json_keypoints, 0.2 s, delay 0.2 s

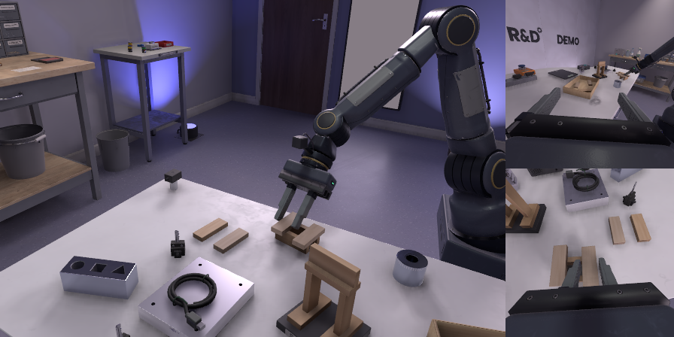R 357 -577 43, 65 -20 -74, -31 -95 -1, 34. L 387 175 185, 45 -89 -7, -89 -45 0, 110. Base. Camera 1036 -404 493, -84 -32 -43, -37 93 3
{"right": {"points": [279.3, -552.3, 131.1, 365.1, -551.4, 43.0, 348.3, -602.4, 42.5]}, "left": {"points": [333.0, 281.6, 193.8, 328.5, 145.5, 185.3, 444.7, 203.7, 185.3]}, "base": [0.0, 0.0, 0.000]}

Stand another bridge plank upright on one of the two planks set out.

{"right": {"points": [280.4, -551.8, 132.5, 364.3, -556.9, 44.4, 351.4, -596.0, 44.0]}, "left": {"points": [332.9, 281.7, 193.7, 328.4, 145.6, 185.3, 444.6, 203.8, 185.3]}, "base": [0.0, 0.1, 0.000]}
